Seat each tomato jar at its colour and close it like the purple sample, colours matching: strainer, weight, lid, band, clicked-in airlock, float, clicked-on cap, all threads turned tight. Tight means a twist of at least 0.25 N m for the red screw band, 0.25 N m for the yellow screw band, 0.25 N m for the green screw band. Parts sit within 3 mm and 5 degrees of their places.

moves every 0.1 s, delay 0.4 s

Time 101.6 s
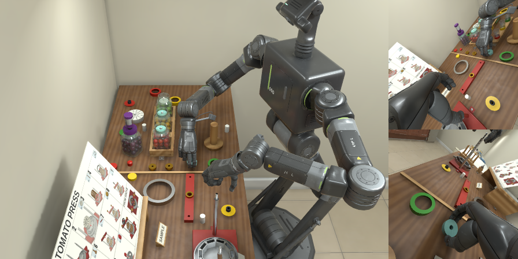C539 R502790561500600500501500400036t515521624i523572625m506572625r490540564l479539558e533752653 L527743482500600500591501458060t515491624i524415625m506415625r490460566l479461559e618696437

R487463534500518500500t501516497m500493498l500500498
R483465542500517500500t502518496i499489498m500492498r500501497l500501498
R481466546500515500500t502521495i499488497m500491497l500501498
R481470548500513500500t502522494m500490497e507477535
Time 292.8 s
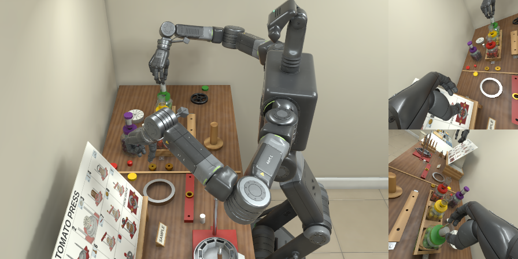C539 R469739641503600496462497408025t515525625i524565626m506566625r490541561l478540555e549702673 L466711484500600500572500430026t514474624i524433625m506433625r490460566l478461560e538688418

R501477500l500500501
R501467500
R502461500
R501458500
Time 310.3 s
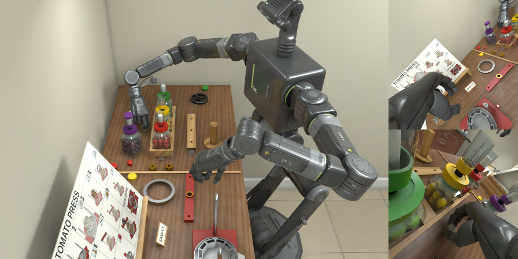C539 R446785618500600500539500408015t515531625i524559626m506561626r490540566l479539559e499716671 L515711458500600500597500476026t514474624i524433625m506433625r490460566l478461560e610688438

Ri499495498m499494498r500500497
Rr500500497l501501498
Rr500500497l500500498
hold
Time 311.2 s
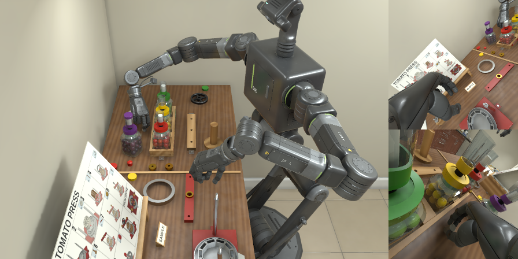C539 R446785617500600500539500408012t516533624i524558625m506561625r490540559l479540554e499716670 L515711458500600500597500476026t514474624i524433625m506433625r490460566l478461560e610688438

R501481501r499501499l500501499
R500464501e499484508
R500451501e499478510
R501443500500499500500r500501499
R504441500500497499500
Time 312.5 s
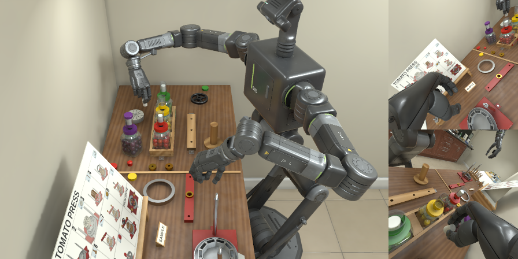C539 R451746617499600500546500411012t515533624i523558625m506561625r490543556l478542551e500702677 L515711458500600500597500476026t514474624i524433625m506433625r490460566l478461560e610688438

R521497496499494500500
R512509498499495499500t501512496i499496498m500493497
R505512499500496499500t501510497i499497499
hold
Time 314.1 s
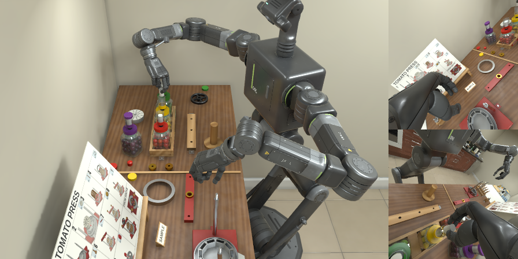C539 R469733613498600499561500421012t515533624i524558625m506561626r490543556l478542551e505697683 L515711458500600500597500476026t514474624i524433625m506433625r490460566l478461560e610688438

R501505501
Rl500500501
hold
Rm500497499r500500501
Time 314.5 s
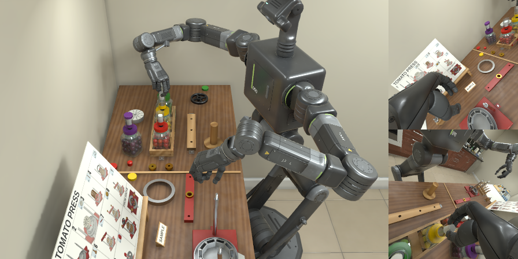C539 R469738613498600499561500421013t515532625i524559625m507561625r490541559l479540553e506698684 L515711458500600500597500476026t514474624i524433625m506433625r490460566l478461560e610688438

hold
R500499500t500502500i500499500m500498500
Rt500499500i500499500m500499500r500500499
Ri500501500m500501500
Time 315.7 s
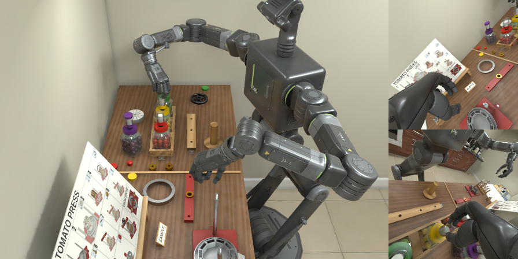C539 R469739613498600499561500421021t515528625i524562625m507565626r490542560l479540555e506699684 L515711458500600500597500476026t514474624i524433625m506433625r490460566l478461560e610688438

Rt500500499i499500500r500500502l500500502
R501494500l500500501
R501485500
R500473500
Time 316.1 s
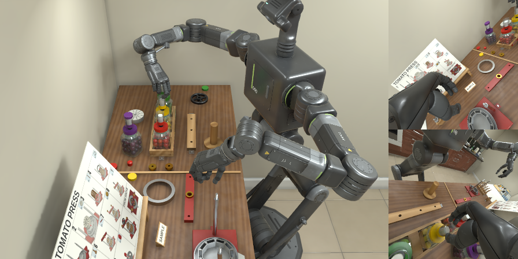C539 R469739613498600499561500421026t515526625i524567625m507567625r490540563l479539558e506699684 L515711458500600500597500476026t514474624i524433625m506433625r490460566l478461560e610688438

R500462500
R500454500
R501449500e493485495
R501448500e492486493
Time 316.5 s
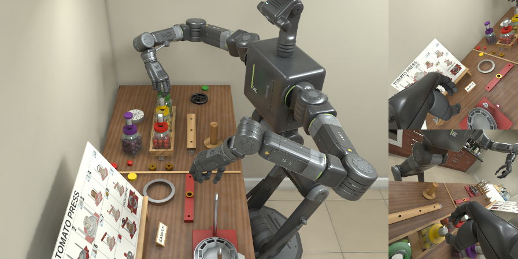C539 R469736613498600499561500421026t515526624i523567625m507567625r490540565l479539559e506698684 L515711458500600500597500476026t514474624i524433625m506433625r490460566l478461560e610688438

R501451501e491485492
R500456500e490487490
R500466500e492490491
R501477500
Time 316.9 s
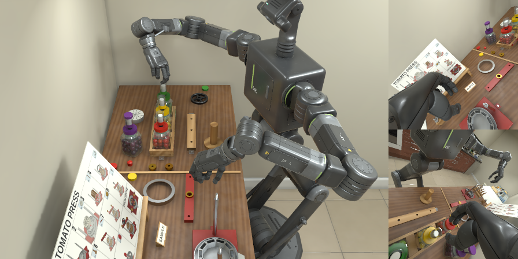C539 R469720613498600499561500421026t515526624i523567625m507567625r490540565l479539559e504694682 L515711458500600500597500476026t514474624i524433625m506433625r490460566l478461560e610688438

R501489501
hold
hold
hold
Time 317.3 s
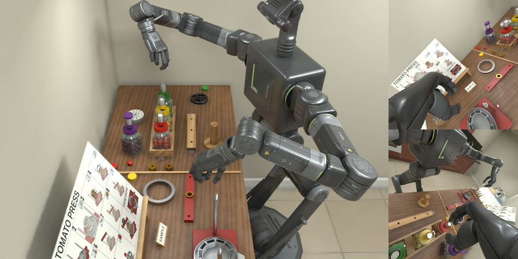C539 R469702613498600499561500421026t515526624i523567625m507567625r490540565l479539559e500689679 L515711458500600500597500476026t514474624i524433625m506433625r490460566l478461560e610688438

hold
B500501494
B500503483
B500506469
B500508458
R501499499 B501511447
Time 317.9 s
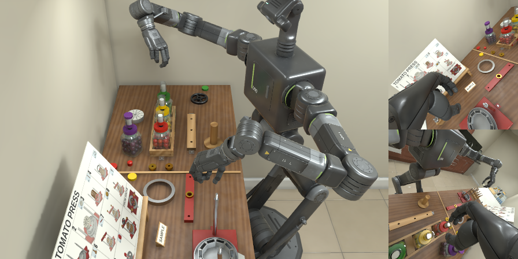C539 R469701613498600499561500421026t515526624i523567625m507567625r490540565l479539559e500688678 L515711458500600500597500476026t514474624i524433625m506433625r490460566l478461560e610688438

B501512438
B501513430
B501514423
B502516419
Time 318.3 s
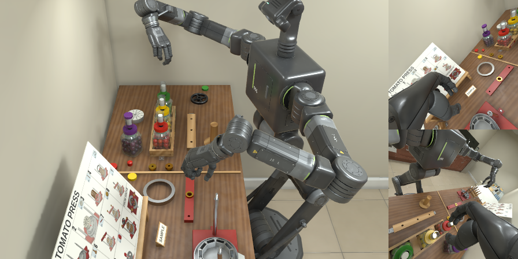C539 R473701620498600499554500416026t515526624i523567625m507567625r490540565l479539559e509688682 L507711462500600500595500469026t514474624i524433625m506433625r490460566l478461560e600688434

B502516419
B501515419
B501515421
B501514427
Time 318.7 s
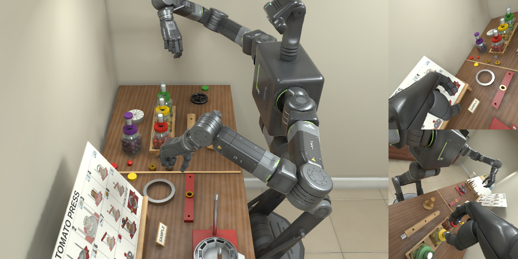C539 R486701635498600500537500407026t515526624i523567625m507567625r490540565l479539559e533688689 L488711474500600500587500451026t514474624i524433625m506433625r490460566l478461560e574688429

B501513432
B501511440
B501509451
B501507462
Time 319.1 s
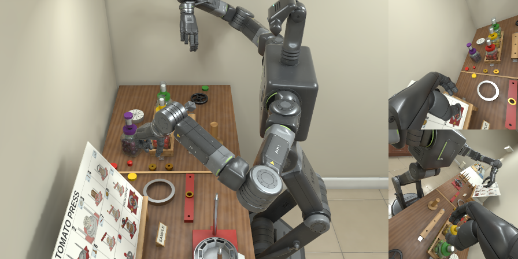C539 R504701649498600500515500401026t515526624i523567625m507567625r490540565l479539559e562688692 L469711492500600500573500432026t514474624i524433625m506433625r490460566l478461560e543688428

B500505475
B500503487
hold
hold
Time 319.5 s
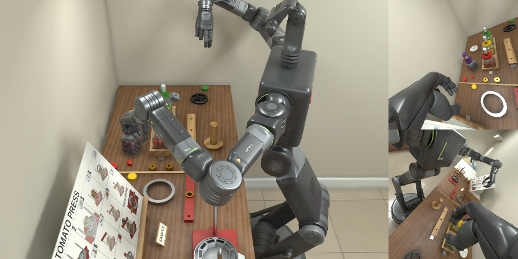C539 R519701657498600500499500400026t515526624i523567625m507567625r490540565l479539559e585688689 L459711507500600500562500421026t514474624i524433625m506433625r490460566l478461560e519688433

hold
hold
hold
L500496501500494500500t501501500i500499500m500499500
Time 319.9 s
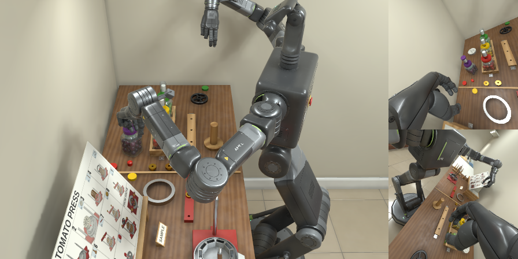C539 R525701659498600501492500400026t515526624i523567625m507567625r490540565l479539559e591688687 L456711513500600500556500417026t514474624i524433625m506433625r490460566l478461560e513688435

L499493503500487500500t501507500i500493500m500493500
L497498507500482500500t500510500i500489500m500489500
L495507510500481500500
L493521514500481500500t500505500
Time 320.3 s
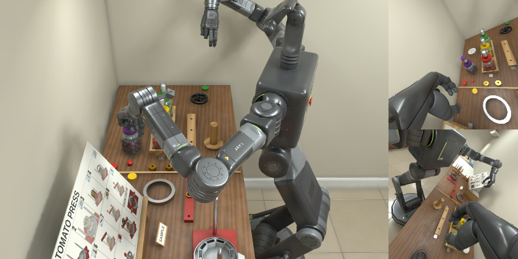C539 R525701659498600501492500400026t515526624i523567625m507567625r490540565l479539559e591688687 L456711513500600500557500418026t514474624i524433625m506433625r490460566l478461560e513688435

L491532517500481500500i500499500m500499500
L490542519500482500500
L489547520500483501500
L490550520500484501500
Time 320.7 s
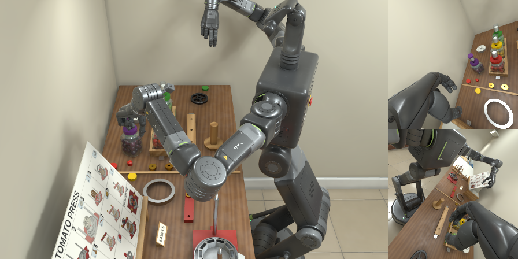C539 R525701659498600501492500400026t515526624i523567625m507567625r490540565l479539559e591688687 L455710515500600500570500429042t515481624i524425625m506424625r490460566l478461560e511688436

L491551519500485500500
L491551518500485500500e482516520
L491551517500486500500e482515522
L491551516500486501500e483519524
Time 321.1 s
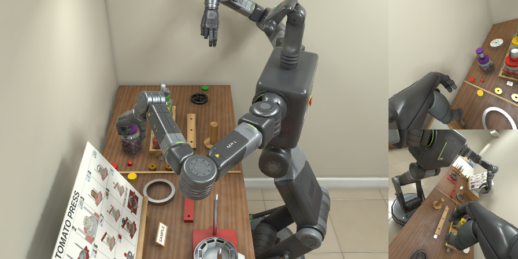C539 R525701659498600501492500400026t515526624i523567625m507567625r490540565l479539559e591688687 L451723522500600500585500448047t515484624i524422625m506422625r490460566l478461560e506691441

L491551515500486501500
L492553514500484500500
L493552513500484500500
L494550512500483501500
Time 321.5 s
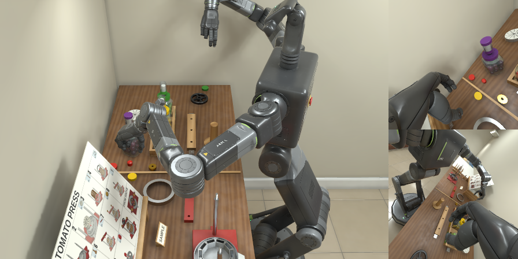C539 R525701659498600501492500400026t515526624i523567625m507567625r490540565l479539559e591688687 L447744529500600500594500467047t515484624i524422625m506422625r490460566l478461560e499697448

L495546510500482501500e491525529
L497536507500483501500
L499525503500486500500
L500513501500492500500
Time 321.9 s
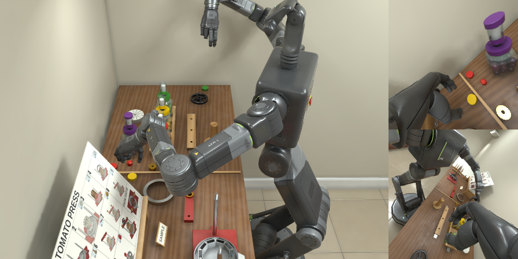C539 R525701659498600501492500400026t515526624i523567625m507567625r490540565l479539559e591688687 L443767536501600500599499489047t515484624i524422625m506422625r490460566l478461560e493708458

L500505500
hold
hold
hold
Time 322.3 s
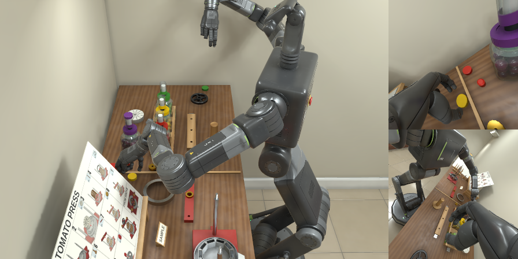C539 R525701660498600500492500400026t515526624i523567625m507567625r490540565l479539559e591688687 L441782539500600500599500511047t515484624i524422625m506422625r490460566l478461560e491716468

hold
L500499498
L499499498
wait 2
L501499499
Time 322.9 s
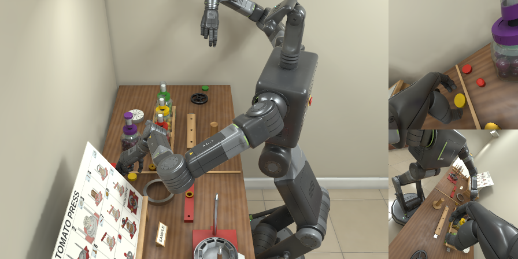C539 R525701660498600500492500400026t515526624i523567625m507567625r490540565l479539559e591688687 L441784540500600500599500513047t515484624i524422625m506422625r490460566l478461560e491717469

hold
L501500499
L501505499
L501510500
L501514500
L500514500
L500511499
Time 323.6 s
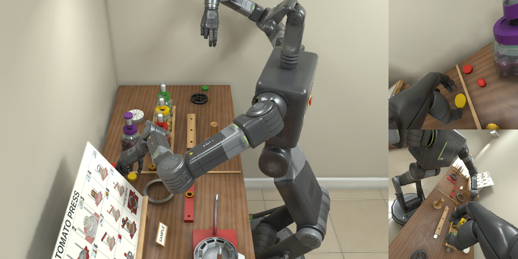C539 R525701660498600500492500400026t515526624i523567625m507567625r490540565l479539559e591688687 L441784539500600500599500513047t515484624i524422625m506422625r490460566l478461560e491717469

L501507499
hold
hold
L501500499500499500500t500497500i500503500m500503500
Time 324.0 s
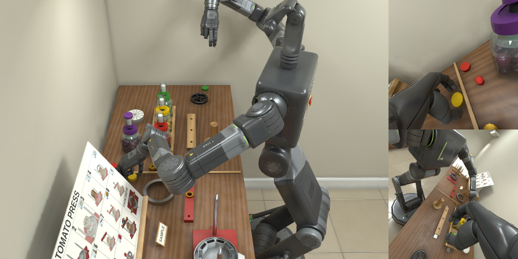C539 R525701660498600500492500400026t515526624i523567625m507567625r490540565l479539559e591688687 L441789539500600500599500513047t515484624i524422625m506422625r490460566l478461560e491719470

Lt500495500i500505500m500505500
Lt500495500i500505500
Lt500495500i500505500m500505500
Lt500496500i500505500m500505500
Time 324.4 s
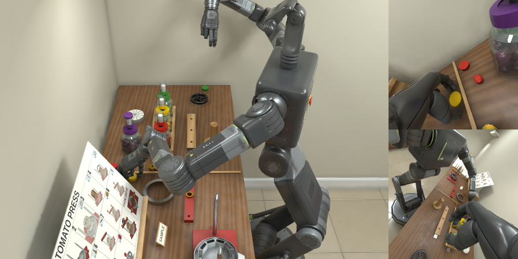C539 R525701659498600500492500400026t515526624i523567625m507567625r490540565l479539559e591688687 L441791539500600500599500513047t515484624i524422625m506422625r490460566l478461560e491720470

Lt500496500i500505500m500505500
Lt500495500i500506500m500505500
L500500499t500499500i500506500m500500499
Li500506500m500499500
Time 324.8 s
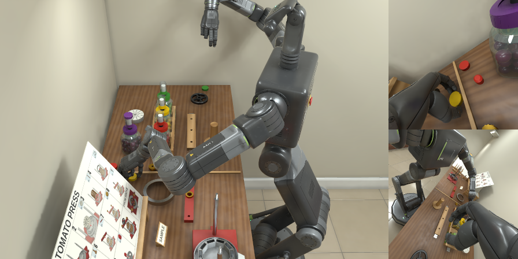C539 R525701660498600500492500400026t515526624i523567625m507567625r490540565l479539559e591688687 L441791539500600500599500514038t515480624i524427626m506427625r490460566l478461560e491720471

Lt501490498i499504499m500504499r500500499
Lt502480496i499507498m500509498r500500497l501499498
Lt502474493i498510496m500512496
Li498511496r500500497l501499497
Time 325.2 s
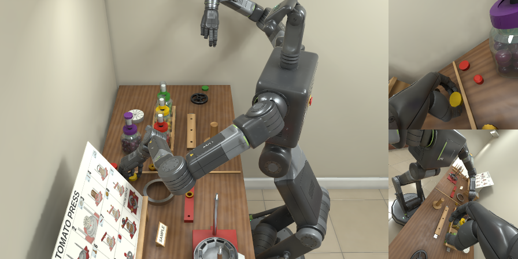C539 R525701660498600500492500400026t515526624i523567625m507567625r490540565l479539559e591688687 L441790539500600500599500514033t515479625i524432626m506431625r490460566l478461560e491720471

Li498513496m499512496r500500497
Ll500500498
Lr500500497l500500498
hold
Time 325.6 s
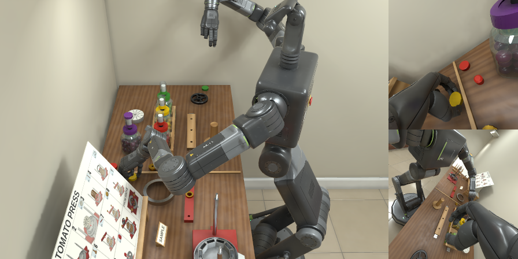C539 R525701660498600500492500400026t515526624i523567625m507567625r490540565l479539559e591688687 L440791539500600500599500514030t515477624i524433626m506432625r490460564l479461558e491720471

Lr500499497l500499498
hold
Lr500499498l500499498
L500494499
L500484498
L500468502500503501500r500499499l500499499e496485495
